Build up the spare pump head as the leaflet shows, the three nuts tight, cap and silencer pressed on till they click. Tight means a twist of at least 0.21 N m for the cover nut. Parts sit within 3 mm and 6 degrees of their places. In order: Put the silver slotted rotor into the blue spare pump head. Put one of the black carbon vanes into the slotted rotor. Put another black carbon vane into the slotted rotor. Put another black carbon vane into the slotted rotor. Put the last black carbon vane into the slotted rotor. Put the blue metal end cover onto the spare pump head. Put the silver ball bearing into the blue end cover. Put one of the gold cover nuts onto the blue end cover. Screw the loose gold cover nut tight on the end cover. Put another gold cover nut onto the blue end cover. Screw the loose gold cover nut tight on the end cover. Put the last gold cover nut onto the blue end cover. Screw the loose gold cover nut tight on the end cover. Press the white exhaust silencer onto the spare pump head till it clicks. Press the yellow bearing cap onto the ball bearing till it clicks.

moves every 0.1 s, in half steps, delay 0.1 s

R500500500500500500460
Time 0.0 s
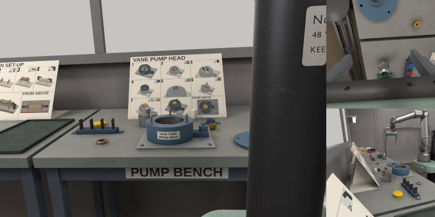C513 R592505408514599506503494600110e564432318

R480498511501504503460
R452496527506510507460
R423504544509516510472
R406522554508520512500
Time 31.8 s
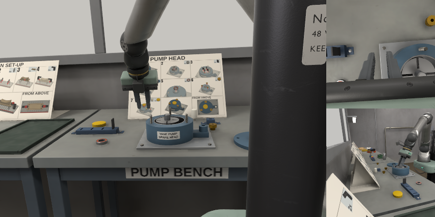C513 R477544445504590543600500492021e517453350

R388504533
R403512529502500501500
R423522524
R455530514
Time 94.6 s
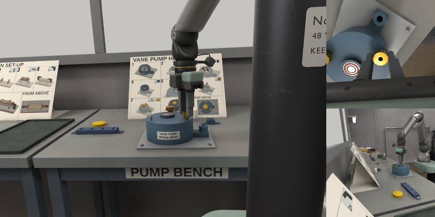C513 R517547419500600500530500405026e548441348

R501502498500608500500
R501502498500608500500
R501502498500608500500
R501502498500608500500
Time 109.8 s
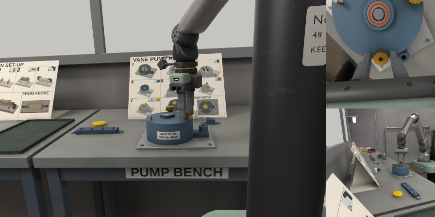C513 R517547418500600500538500593035e560443353

R500500500500388500500
R500500500500390500500
R500500500500390500500
R500500500500390500500
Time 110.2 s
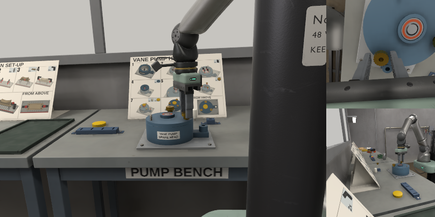C513 R517548418500600500455500589035e565444356

R500500500500390500500
R500500500500390500500
R500500500500390500500e537516520
R500500500500388500500
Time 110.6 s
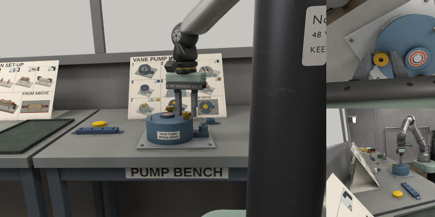C513 R517547418500600500403500525035e572447360

R502500501500390500500
R500500500500390500500
R500500500500404500500
R500502500500484500500
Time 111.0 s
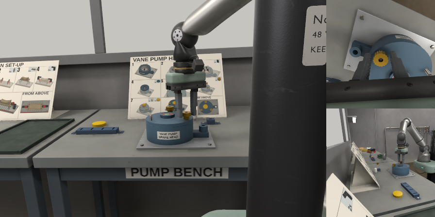C513 R517547419500600500415500447035e580452365

R498502499500568500465
R498500499500604500500
R500500500502612501500
R500500500502612501500
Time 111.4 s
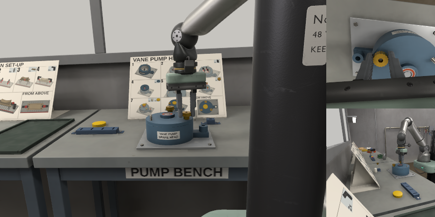C513 R517548418500600500401500511027e573448361

R502500501500612500500
R502500501500612500500
R502500501500610500500
R502500501500610500500
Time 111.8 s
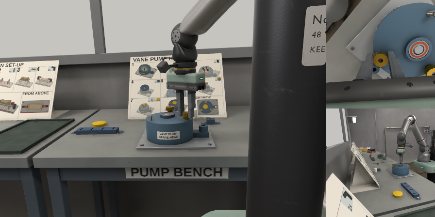C513 R517548418500600500442500582027e566444357

R503500499500612500500
R503500499500610500500
R503500499500610500500
R503500499500612500500
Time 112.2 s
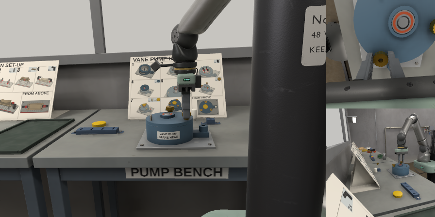C513 R516548419500600500524500597027e560443354

R503500497500612500500
R503500497498610499500
R503500497498610499500
R502500496498612499500
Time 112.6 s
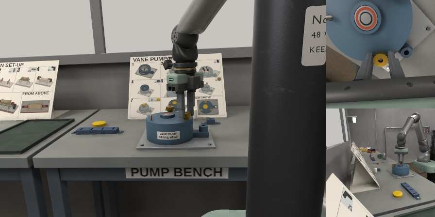C513 R517548419500600501589500546027e555442352

R502500496498610499500
R502500496498610499500
R502500496500612500500
R500500496499612502500
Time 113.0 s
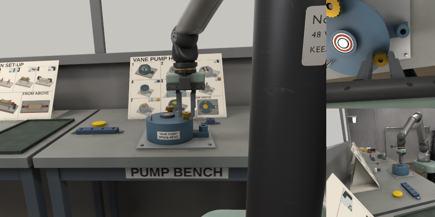C513 R517548419500600501593500464027e551441350

R500500496499610502500
R500500496499610502500e491500496
R499500497499612502500
R499500497499610502500
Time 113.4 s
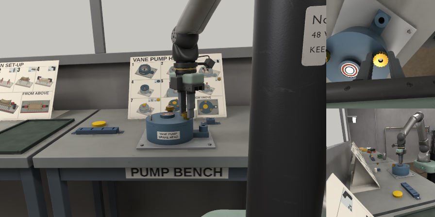C513 R517548419500600500534500406027e548441348

R499500497500610500500
R499500497500612500500
R498500499500610500500
R498500499500610500500
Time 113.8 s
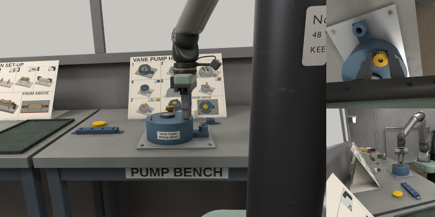C513 R517548419500600500452500412027e544441347

R498500499500604500500
R498500499500564500500
R500500500500522500500
hold
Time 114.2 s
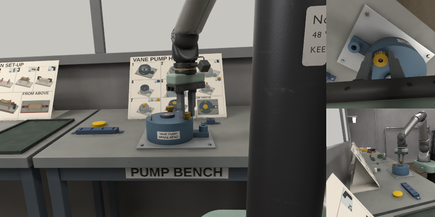C513 R517548418500600500416500446027e542441346

hold
R500500500500452500510
R500500500500404500508
R500500500500390500500
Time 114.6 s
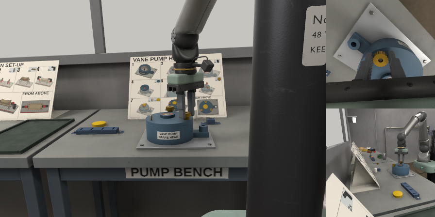C513 R517548418500600500440500420035e543441346

R500500500500390500500
R500500500500390500500
R500500500500388500500
R500500500500390500500
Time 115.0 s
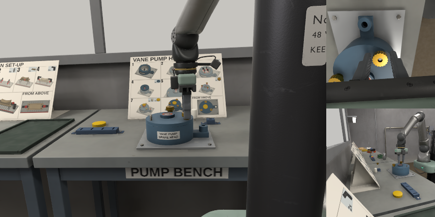C513 R517548418500600500520500402035e547441348

R500500500500390500500
R500500500498390499500
R500500500498388499500
R500500500500390500500
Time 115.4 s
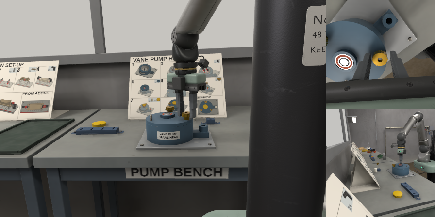C513 R517548418500600500587500451035e550441349

R500500500500390500500
R500500500500390500500
R500500500500388500500e525504513
R500500500500390500500
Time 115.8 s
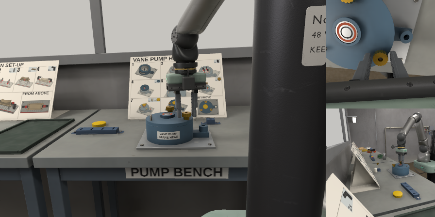C513 R517548418500600500594500533035e555442351

R499500502500390500500
R500500500500388500500
R500500500500390500500
R500500500500390500500
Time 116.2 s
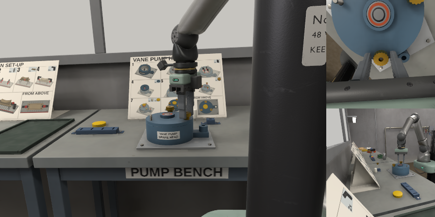C513 R517548418500600500538500592035e560443354

R500500500500390500500
R500500500500390500500
R500500500500390500500
R500500500500390500500
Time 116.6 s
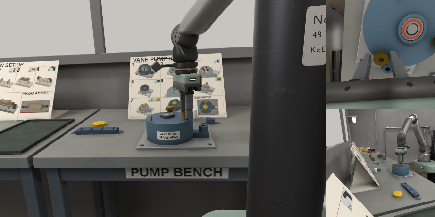C513 R517548418500600500456500590035e565444356

R500500500500390500500
R500500500500390500500
R500500500500390500500e537516520
R500500500500390500500
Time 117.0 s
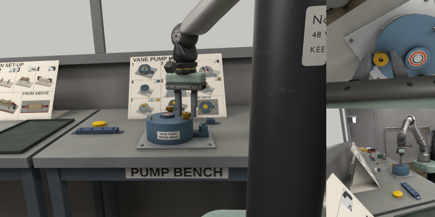C513 R517548418500600500403500526035e572447360

R502500501500390500500
R500500500500388500500
R500502500500404500500
R500502500500484500500
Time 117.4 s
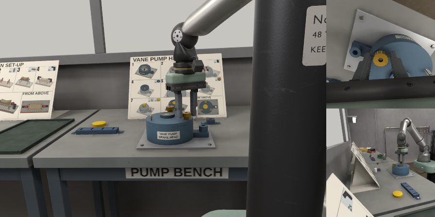C513 R517548419500600500414500448035e579452365

R498500499500570500465
R498500499500606500500
R500500500499614502500
R500500500500614500500
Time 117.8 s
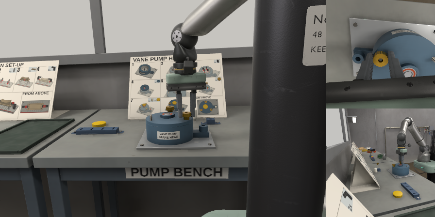C513 R517548418500600500401500513026e573448361

R500500500500612500500
R502500501500612500500
R502500501500612500500
R502500501501612498500
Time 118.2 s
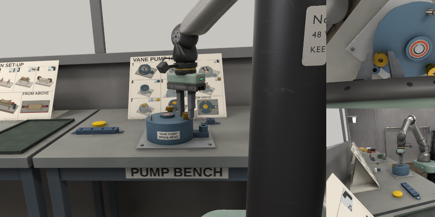C513 R517548419499600500445500583026e566445357

R503500499501612498500
R503500499500612500500
R503500499500614500500
R503500499498614499500
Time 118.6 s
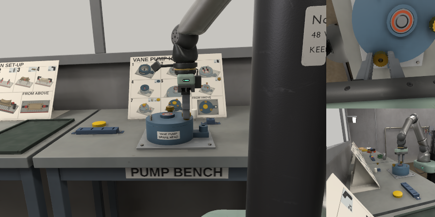C513 R517548419499600500528500596026e560443354

R503500499498612499500
R503500497498612499500
R502500496498612499500
R502500496498612499500
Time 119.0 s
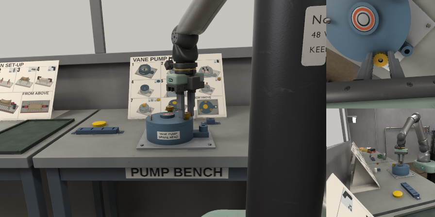C513 R517548419500600501591500541026e555442352

R502500496498612499500
R502500496498612499500
R502500496500612500500
R502500496500612500500
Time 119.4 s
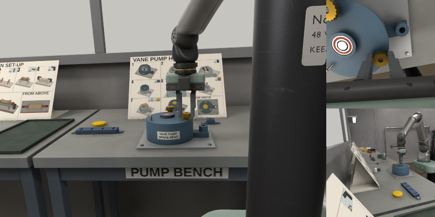C513 R517548419500600501591500458026e550441350

R500500496500612500500
R499500497499612502500e491500496
R499500497499612502500
R499500497500612500500
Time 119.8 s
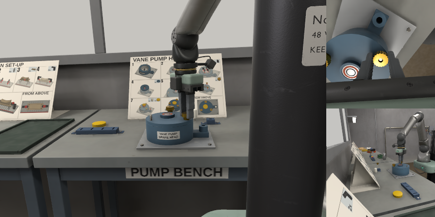C513 R517548419500600500528500404027e548441348

R499500497500606500500
R501500498500568500500
hold
hold
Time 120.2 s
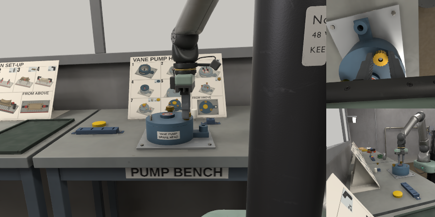C513 R517548419500600501479501402027e545441347

hold
R501500498498522499500
R501498498498538499500
R501498498500528500500
